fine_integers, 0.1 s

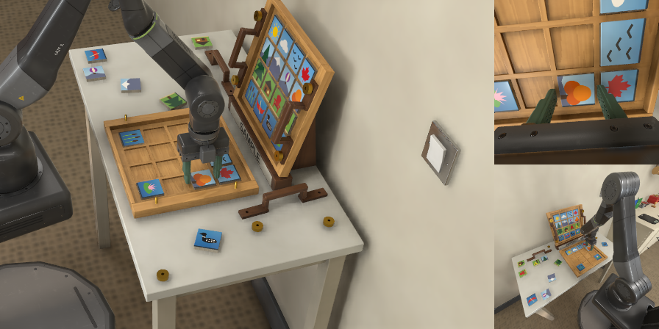R 461 -204 850, 0 -1 -100, 98 -20 1, 61. Base. Camera -175 -1270 2019, 43 60 -67, 85 -52 8
46083,-20365,85026,24262,19801,-61,6113,0,0,0

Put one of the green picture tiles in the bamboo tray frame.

46159,-20301,85887,24261,19802,-62,6113,1,-9,0
